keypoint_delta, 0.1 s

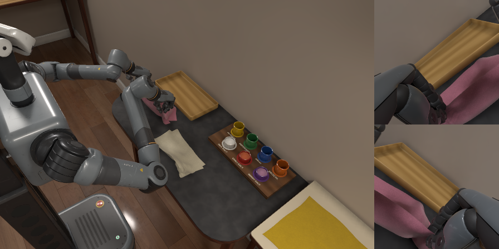R -67 881 901, -1 100 1, 80 0 59, 0, tips 17 31 123, 24 47 124, 6 46 124, -14 43 56. L -171 881 1045, 1 100 1, -81 1 -59, 0, tips 18 -33 122, 23 -44 123, 6 -43 122, -14 -43 57. Base. Camera 965, 3 74 68, 100 -4 0

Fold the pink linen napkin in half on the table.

R473528480499499500499499500t501514496i500494498m500495497r500500500 L473528480499499499499500499t501494498i499503499m500502499r500500500 B500500500
